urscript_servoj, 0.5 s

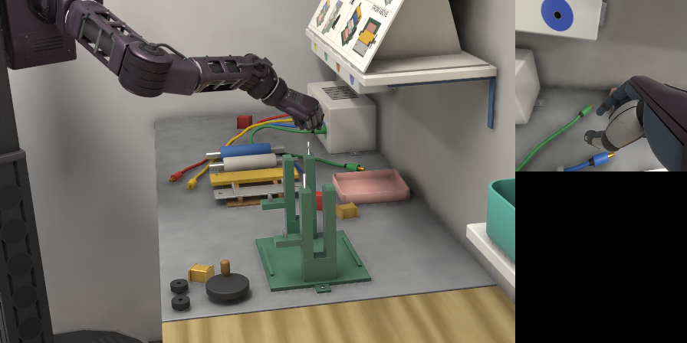R joints -3 70 -10 99 30 -45 96, 488 -452 938, 43 26 -86, 57 -82 4, 14, tips 13 21 105, 13 58 106, 5 37 63, -8 33 56, -18 33 50. Torso joints 736. Base. Camera -583 -1791 1447, 53 78 -34, 81 -58 -5
servoj([-0.0548, 1.2253, -0.1789, 1.7364, 0.5236, -0.7842, 1.6797])
rq_move(210)
set_thumb([0.013, 0.021, 0.105])
set_index([0.013, 0.058, 0.106])
set_middle([0.005, 0.037, 0.063])
set_ring([-0.008, 0.033, 0.056])
set_little([-0.018, 0.033, 0.050])
set_torso([0.736])
set_base([0.000, 0.000, 0.0000])

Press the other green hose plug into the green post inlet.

servoj([0.1852, 1.2250, -0.3956, 1.6280, 0.5759, -0.7585, 1.2573])
set_index([0.013, 0.058, 0.105])
set_ring([-0.008, 0.033, 0.055])
set_little([-0.017, 0.033, 0.050])
set_base([0.000, 0.000, 0.0002])
